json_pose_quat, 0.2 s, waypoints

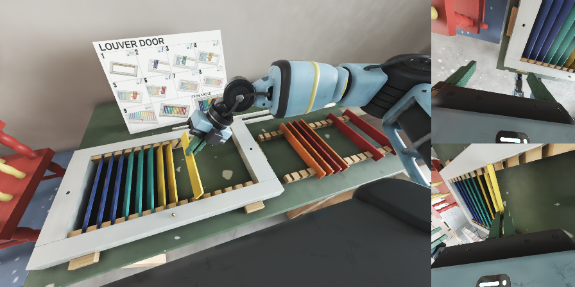R 464 -21 917, -5 64 -77, 0 -77 -64, 5. L 341 351 1029, 0 0 -100, 0 -100 0, 110. Base. Camera 203 -21 1258, 61 -18 -77, -28 -96 0
{"right": {"position": [0.464, -0.021, 0.917], "rotation": [0.341, -0.940, -0.011, 0.025], "gripper": 0.005}, "left": {"position": [0.341, 0.351, 1.029], "rotation": [0.000, 1.000, 0.001, 0.000], "gripper": 0.110}, "base": [0.000, 0.000, 0.000]}

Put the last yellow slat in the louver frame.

{"right": {"position": [0.464, -0.018, 0.914], "gripper": 0.000}}
